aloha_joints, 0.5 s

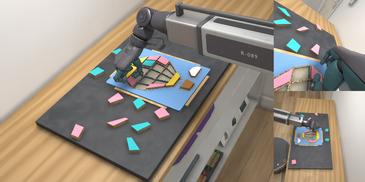R joints 19 82 101 35 -74 -81, 643 -93 49, -1 -2 -100, 58 82 -3, 11, tips 18 25 104, 18 70 105, 7 33 71, -9 28 66, -17 31 57. Torso joints 680. Base. Camera 194 697 830, 35 -65 -68, -91 -40 -8
[0.332, 1.437, 0.101, 0.616, -1.295, -1.416, 0.12, 0.018, 0.025, 0.104, 0.018, 0.070, 0.105, 0.007, 0.033, 0.071, -0.009, 0.028, 0.066, -0.017, 0.031, 0.057, 0.680, 0.000, 0.000, 0.000]

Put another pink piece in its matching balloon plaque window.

[0.069, 1.442, 0.068, 0.442, -0.967, -0.806, 0.13, 0.018, 0.025, 0.104, 0.017, 0.070, 0.105, 0.006, 0.036, 0.086, -0.009, 0.031, 0.077, -0.017, 0.032, 0.067, 0.680, 0.000, 0.000, 0.000]
